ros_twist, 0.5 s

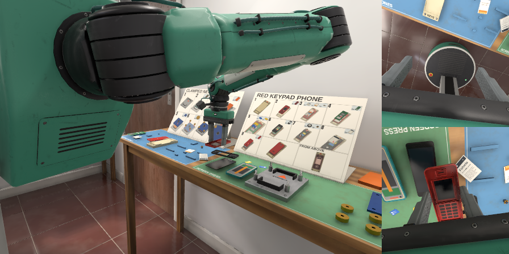R 578 -123 83, -1 0 -100, 12 99 0, 49. L 483 141 262, 0 0 -100, 0 -100 0, 110. Base. Camera -137 -498 305, 80 56 -21, 58 -82 3

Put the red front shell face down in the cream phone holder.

right_twist: {linear: {x: 0.000, y: 0.003, z: 0.001}, angular: {x: 0.00, y: 0.00, z: 0.00}}
right_gripper: {position: 0.047}
left_twist: {linear: {x: -0.001, y: 0.004, z: -0.002}, angular: {x: 0.00, y: 0.00, z: 0.00}}
left_gripper: {position: 0.110}
cmd_vel: {linear: {x: 0.105, y: 0.159}, angular: {z: 0.001}}
